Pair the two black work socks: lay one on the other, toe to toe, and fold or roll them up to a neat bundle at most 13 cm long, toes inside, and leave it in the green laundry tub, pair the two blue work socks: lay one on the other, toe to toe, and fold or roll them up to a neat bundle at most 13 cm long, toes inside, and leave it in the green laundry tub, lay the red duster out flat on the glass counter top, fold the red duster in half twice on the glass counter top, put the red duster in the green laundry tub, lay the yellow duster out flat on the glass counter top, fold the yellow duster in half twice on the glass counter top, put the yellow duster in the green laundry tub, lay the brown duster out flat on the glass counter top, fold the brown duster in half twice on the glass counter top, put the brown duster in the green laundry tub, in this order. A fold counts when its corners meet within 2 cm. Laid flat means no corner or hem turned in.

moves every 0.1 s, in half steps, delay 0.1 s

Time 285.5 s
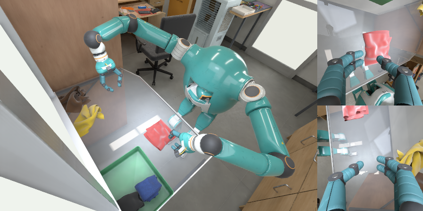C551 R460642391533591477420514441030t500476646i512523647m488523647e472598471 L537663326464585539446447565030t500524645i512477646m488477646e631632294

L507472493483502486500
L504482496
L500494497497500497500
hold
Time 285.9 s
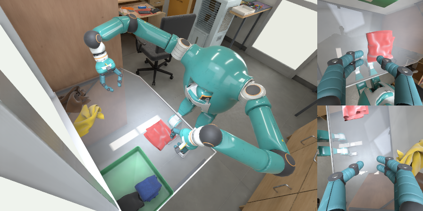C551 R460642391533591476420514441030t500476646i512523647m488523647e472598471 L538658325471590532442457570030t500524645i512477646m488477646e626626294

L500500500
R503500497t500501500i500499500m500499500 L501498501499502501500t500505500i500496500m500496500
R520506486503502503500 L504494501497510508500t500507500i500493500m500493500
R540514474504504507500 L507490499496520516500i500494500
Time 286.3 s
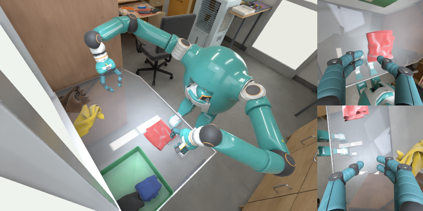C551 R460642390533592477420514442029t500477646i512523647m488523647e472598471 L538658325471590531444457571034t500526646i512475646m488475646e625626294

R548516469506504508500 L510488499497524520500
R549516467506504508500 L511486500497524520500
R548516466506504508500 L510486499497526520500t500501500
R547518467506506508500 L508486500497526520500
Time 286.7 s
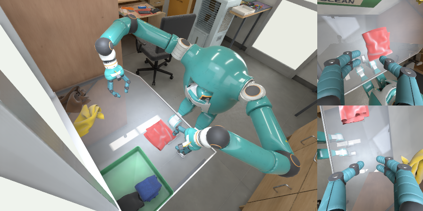C551 R471646383526594480418511444028t500477646i512522647m488522647e472597468 L540655325464587535463453580044t500531646i512470646m488470646e631627294

R548518469506506508500e501488470 L510486499496524518500
R548516469507504507500e503486466 L511486500496524518500
R547514467506504508500 L510486499497524520500
R549518467506506508500 L510486499497526520500
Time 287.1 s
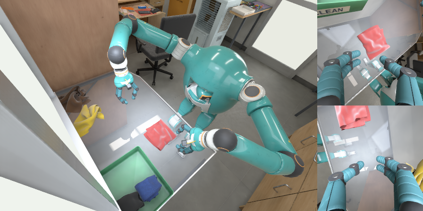C551 R482650376519597484415508449028t500477646i512522647m488522647e473595459 L542651325458582540489452587044t500531646i512470646m488470646e637629294

R549518467506504508500 L508486500497526520500
R549518467506504508500 L508488500497524520500
R547516467506504508500 L508488497496524521500e520502503
R547516467506504508500 L510486499496524521500
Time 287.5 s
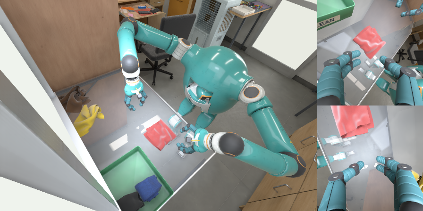C551 R491653370513598488413505452028t500477646i512522647m488522647e473594452 L544649325455577545509454588044t500531646i512470646m488470646e640630295

R545518469506506508500 L510486499496524518500
R542522472507506507500 L508488500496524518500
R535524476507504507500e515490453 L508486500497526520500
R530526479504502507500e515494456 L508488500497526520500
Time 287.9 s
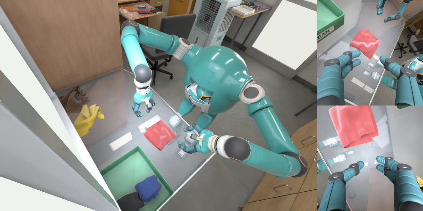C551 R500658363507599492411503455028t500477646i512522647m488522647e476593440 L546646325453572551532460586044t500531646i512470646m488470646e643631295

R525526480503502506500 L508486500496524518500
R523530483504502504500 L507486499496524518500
R520530483504502504500 L508486497497526520500
R520530483506502506500 L510488499497526520500
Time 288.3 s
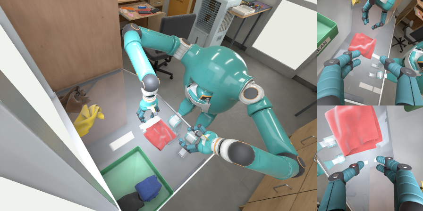C551 R506664359502600496410500457028t500477646i512522647m488522647e479593429 L548642325453566559556470577044t500531646i512470646m488470646e643635295

R521528484506502506500 L508486500496524518500
R521528484504502504500 L507486499496522518500
R513518490 L504492499497514511500
hold
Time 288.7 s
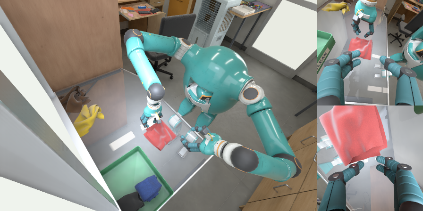C551 R510670356499600499409499458028t500477646i512522647m488522647e481595423 L549640324454562564569479569044t500531646i512470646m488470646e642637296

R500500500499500501500
hold
hold
R497510500
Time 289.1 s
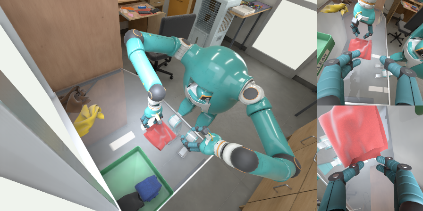C551 R510670356498600499409498458028t500477646i512522647m488522647e482595422 L549640325455562564570480569044t500531646i512470646m488470646e642637296

R497522500500500503500
R497530500499500504500
R499526499499500504500
R500520500
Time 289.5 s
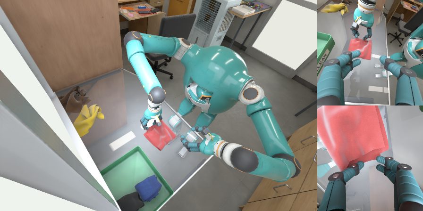C551 R509675355496600498409496458028t500477646i512522647m488522647e481597421 L549640325455562564570480569044t500531646i512470646m488470646e642637296

R500514500
R500512500
R500510500
hold
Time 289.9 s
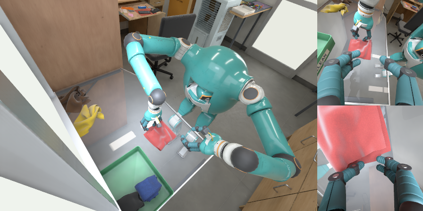C551 R510677355496600498409495458027t500478645i512522647m488522647e481598421 L550639325455562564570480569044t500531646i512470646m488470646e642637296

R497510500t500498501
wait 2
Rt500502501i500495500m500495500
Rt500504501i500494500m500494500
Ri500494500m500494500
